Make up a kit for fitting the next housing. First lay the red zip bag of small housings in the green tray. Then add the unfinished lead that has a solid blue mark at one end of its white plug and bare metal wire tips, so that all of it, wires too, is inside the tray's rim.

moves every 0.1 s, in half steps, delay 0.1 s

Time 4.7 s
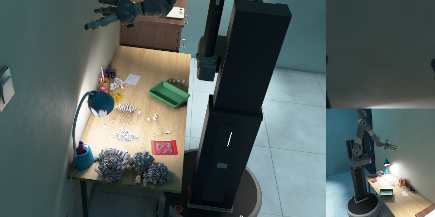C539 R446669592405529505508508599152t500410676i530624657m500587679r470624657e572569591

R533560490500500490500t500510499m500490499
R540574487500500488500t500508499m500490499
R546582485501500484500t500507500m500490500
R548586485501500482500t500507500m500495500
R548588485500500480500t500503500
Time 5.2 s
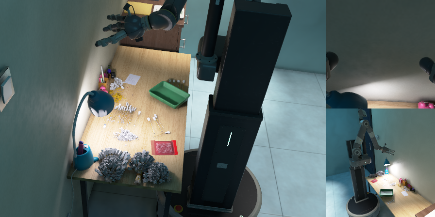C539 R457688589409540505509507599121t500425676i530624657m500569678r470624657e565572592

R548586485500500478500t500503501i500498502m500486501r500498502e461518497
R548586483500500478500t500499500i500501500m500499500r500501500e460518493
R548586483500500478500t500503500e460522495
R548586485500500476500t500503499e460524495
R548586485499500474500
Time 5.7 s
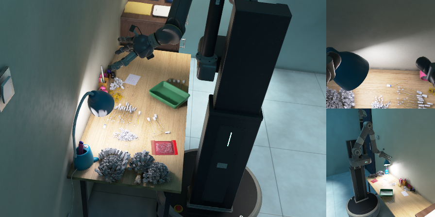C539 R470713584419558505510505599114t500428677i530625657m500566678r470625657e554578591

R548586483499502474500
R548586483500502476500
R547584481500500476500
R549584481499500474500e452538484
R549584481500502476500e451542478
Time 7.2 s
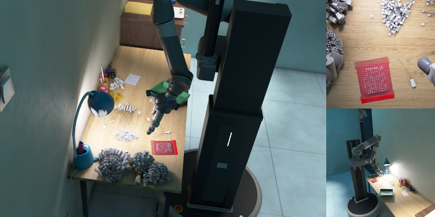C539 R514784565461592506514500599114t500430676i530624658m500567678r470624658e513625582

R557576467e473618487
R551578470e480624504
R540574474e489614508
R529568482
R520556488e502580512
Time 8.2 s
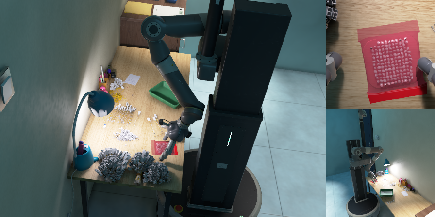C539 R529815556461592506514500599114t500430676i530624658m500567678r470624658e506672585

hold
hold
R500500502
R501498506
R504498509
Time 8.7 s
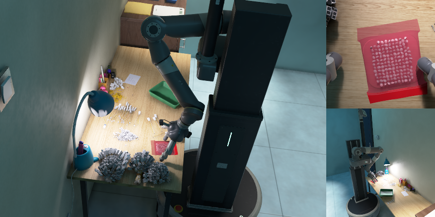C539 R529815556461592506514500599114t500430676i530624658m500567678r470624658e506672586

R504498509
R504498509
R504498509
R504500509
R504500511500502500500
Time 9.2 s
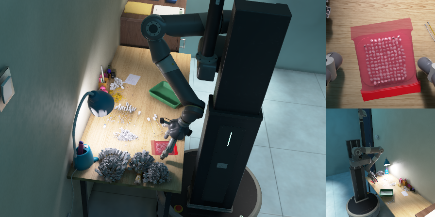C539 R530814559461592506514500599114t500430676i530624658m500567678r470624658e506672588

R504502511
R504504509
R501506508
R501508504
R500510502
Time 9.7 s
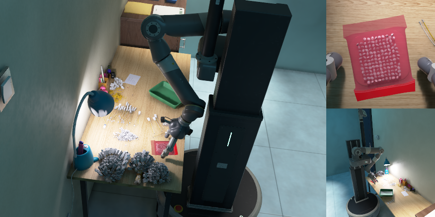C539 R531815562462592506515500599114t500430676i530624658m500567678r470624658e507673590

R500512500
R500512500
R502510500
R500500500
hold
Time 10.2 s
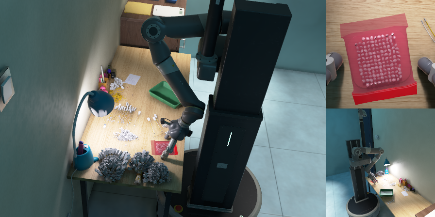C539 R531817562461592506515500599114t500430676i530624658m500568678r470624658e507676590

R500500500
hold
hold
hold
Rt500503500m500498500
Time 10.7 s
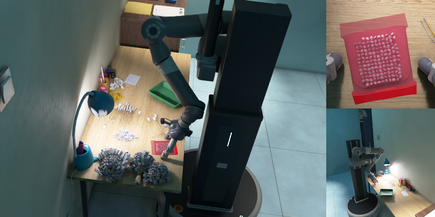C539 R531817562461592506515500599114t500430676i530624658m500568678r470624658e507675590

Rt500506500m500495500
hold
Rm500494500
Rm500494500
Rm500494500
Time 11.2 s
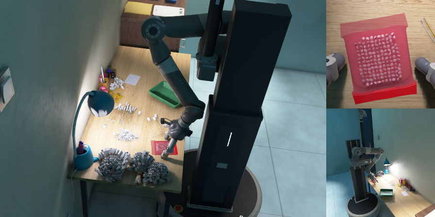C539 R531817562461592506515500599104t500435676i530624658m500563678r470624658e507675590

Rt500502500m500494500
Rt500503500m500494500
Rt500504500m500494500
Rt500504500m500494500
Rt500504500m500494500
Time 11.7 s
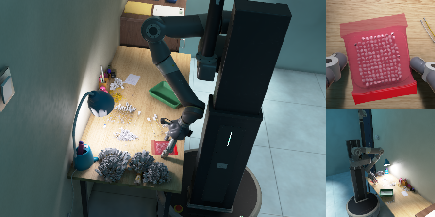C539 R531817562461592506515500599093t500438676i530624658m500555678r470624658e507675590

Rt500504500m500494500
Rt500504500m500495500
Rt500504500m500495500
Rt500504500m500495500
Rt500505500m500495500
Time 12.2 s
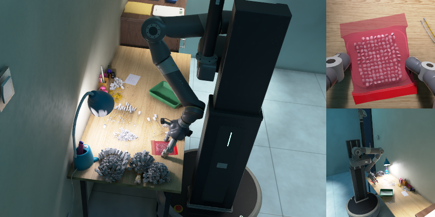C539 R531817562461592506515500599082t500443676i530624658m500548678r470624658e507675590

Rt500505500m500495500
Rt500505500m500495500
Rt500505500m500495500
Rt500505500m500495500
Rt500505500m500495500
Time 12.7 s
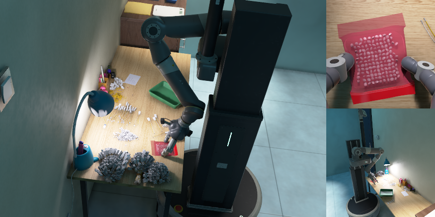C539 R531817562461592506515500599070t500448676i530624658m500542678r470624658e507675590

Rt500505500
Rt500505500m500496500
Rt500505500m500496500
Rt500505500m500496500
Rt500505500m500496500
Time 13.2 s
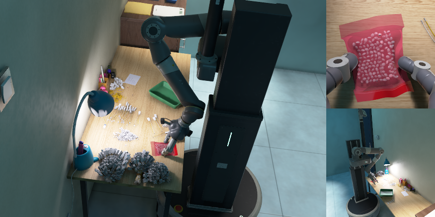C539 R531817562461592506515500599059t500454676i530624658m500536678r470624658e507675590

Rt500505500m500496500
Rt500505500m500496500
Rt500505500m500496500
Rt500505500m500496500
Rt500505500m500496500
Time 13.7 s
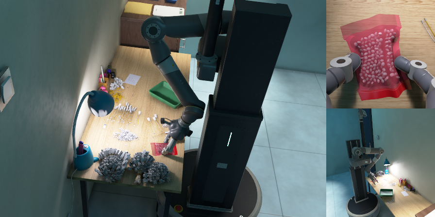C539 R531817561461592505515500599049t500458676i530624658m500531678r470624658e507675590

Rt500505500m500496500
Rt500505500m500496500
Rt500505500m500496500
Rt500505500m500496500
Rt500505500m500496500
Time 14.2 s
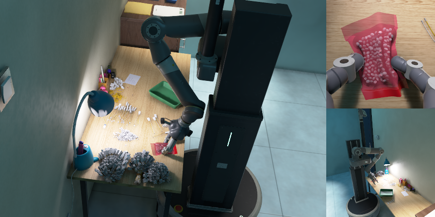C539 R531817561461592505515500599039t500463676i530624658m500525678r470624658e507675590

Rt500505500m500496500
Rt500505500m500496500
Rt500505500m500496500
Rt500505500m500496500
Rt500505500m500495500
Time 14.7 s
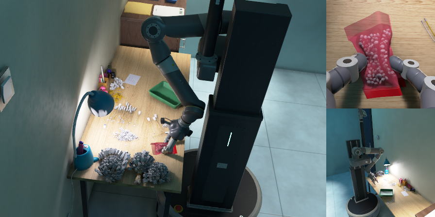C539 R531817561461592505515500599029t500467676i530624658m500520678r470624658e507675590

Rt500506500m500495500
Rt500506500m500495500
Rt500506500m500495500
Rt500506500m500494500
Rt500506499m500494499
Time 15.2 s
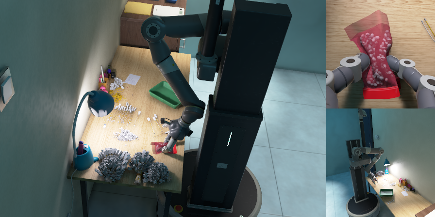C539 R531817561461592505515501599020t500472677i530624658m500515679r470624658e507675590

Rt500507499m500493499
Rt500507499m500493499
Rt500502499
Rt500505499i500500499m500494498r500500499
Rt500508497i500497503m500489495r500497503
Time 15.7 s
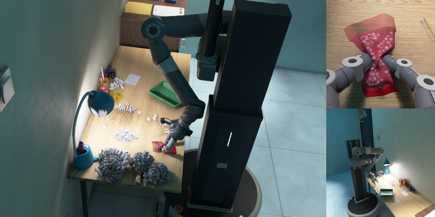C539 R531817562461592505515500599015t500474677i530624658m500512679r470624658e507675590

Rt500509497i500493506m500489495r500493506
Ri500492507r500492507
Ri500491507r500491507
Ri500493505r500493505
Ri500494504r500494504
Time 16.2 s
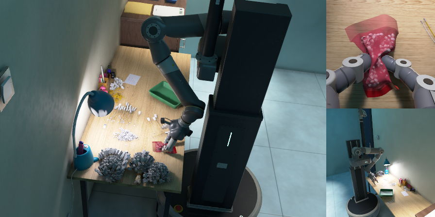C539 R531817562461592506515500599011t500476676i530613667m500510678r470613667e507675590

hold
Ri500496503r500496503
Ri500496503r500496503
R500500500i500497502r500497502
R500496500502500500500i500501499r500500499
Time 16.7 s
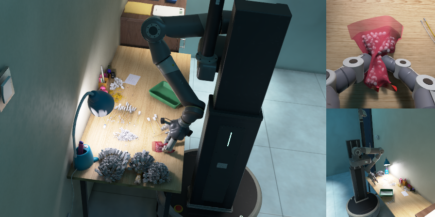C539 R531817562461592506515500599009t500476675i530606672m500509677r470607671e507675590

R500488502r500501499
R498474502502500500500t500505499m500493498
R497464507504500499500t500503500i500507496m500496499r500507496
R495464515i500509494r500510494
R493468520504500501500i500510493r500510493
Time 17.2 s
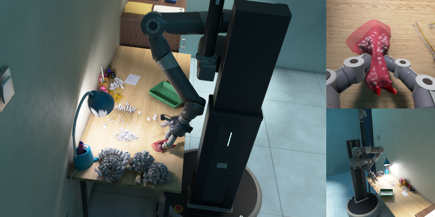C539 R531811563462592508515497599009t500477676i530606671m500509678r470606672e506670590

R495478517t500503499r500507495
R496488509502500500500r500505496
R499496504
Rr500503497
hold
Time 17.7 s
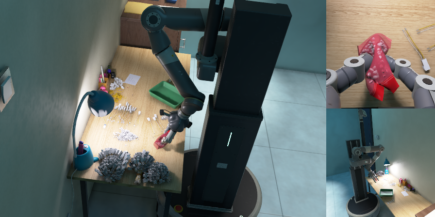C539 R530807566462592510515496599009t500477676i530614666m500510678r470612667e506664592

hold
hold
hold
hold
hold
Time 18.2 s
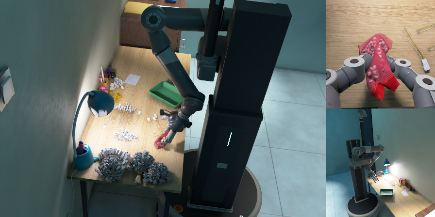C539 R530807566462592510515496599009t500478676i530614666m500510678r470610669e506664592

hold
hold
hold
hold
hold
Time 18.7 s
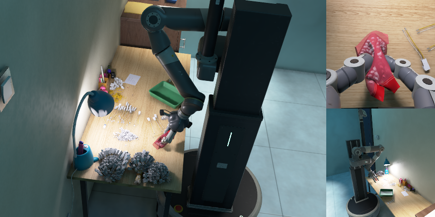C539 R530807566462592510515496599009t500478676i530614666m500509678r470610669e506664592

hold
hold
hold
hold
hold
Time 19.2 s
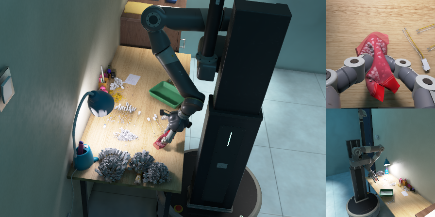C539 R530807566462592510515496599009t500478676i530614666m500510678r470610669e506664592

hold
hold
hold
hold
hold
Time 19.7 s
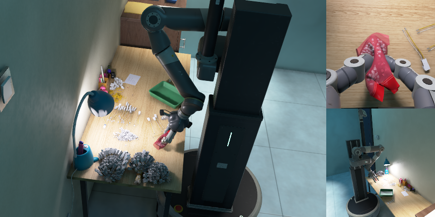C539 R530807566462592510515496599008t500478676i530614666m500509678r470610669e506664592

hold
hold
hold
hold
hold
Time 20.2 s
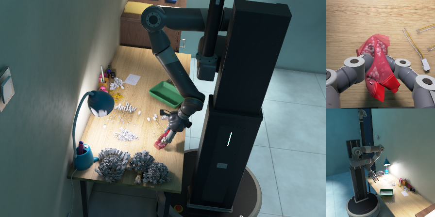C539 R530807566462592510515496599008t500478676i530614666m500510678r470610669e506664592

hold
hold
hold
hold
hold
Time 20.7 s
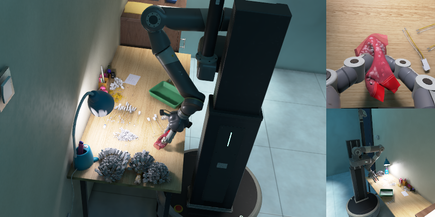C539 R530807566462592510515496599008t500478676i530614666m500509678r470610669e506664592

hold
hold
hold
hold
hold
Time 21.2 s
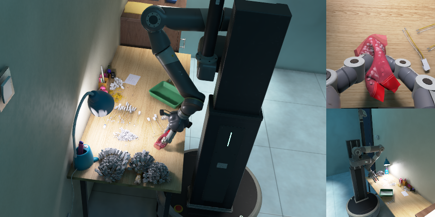C539 R530807566462592510515496599008t500478676i530614666m500509678r470610669e506664592

hold
hold
hold
hold
hold
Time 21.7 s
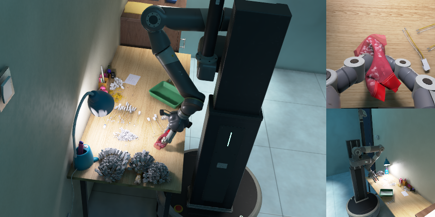C539 R530807566462592510515496599008t500478676i530614666m500509678r470610669e506664592

hold
hold
hold
hold
hold
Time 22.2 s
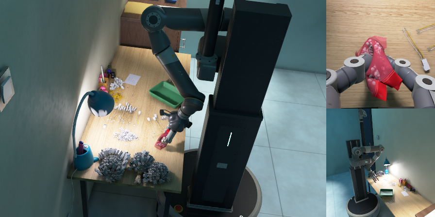C539 R530807566462592510515496599008t500478676i530614666m500509678r470610669e506664592

hold
hold
hold
hold
hold
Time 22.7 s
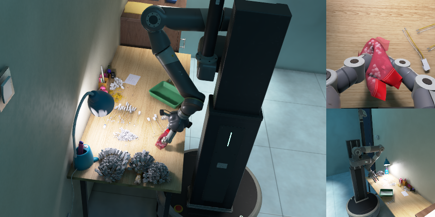C539 R530807566462592510515496599008t500478676i530614666m500509678r470610669e506664592

hold
hold
R500498502
R496496511
R489494526r500506495
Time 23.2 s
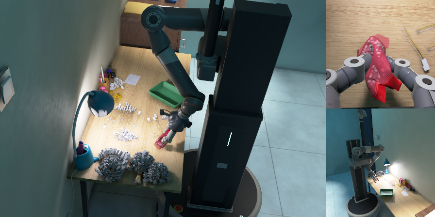C539 R530806566462592510515496599007t500478676i530614666m500509678r470610669e506664592

R480488548500502500500e504470534
R476484567500506502500e507464548
R471480585501510504500e513464559
R470478593501514506500e515462562
R471478597503518506500e518460564
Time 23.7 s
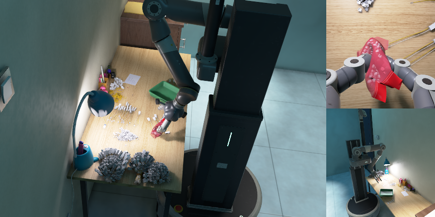C539 R523802584461591512520496598007t500478676i530614666m500508678r470610669e508656603

R475480598505522507500e520468563
R480480601505524507500e523472559
R486482600505524507500e525476556
R492484601506524509500e524480555
R498486602506524509500e526486552
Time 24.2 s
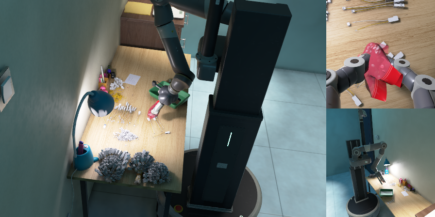C539 R518797612459588525541494591007t500478676i530614666m500508678r470610669e514647620

R507488602507526507500e528490552
R516490601507524507500e528492552
R528494599507522507500e530502551
R536498597507522505500e532502553
R544500594505520505500e534504553
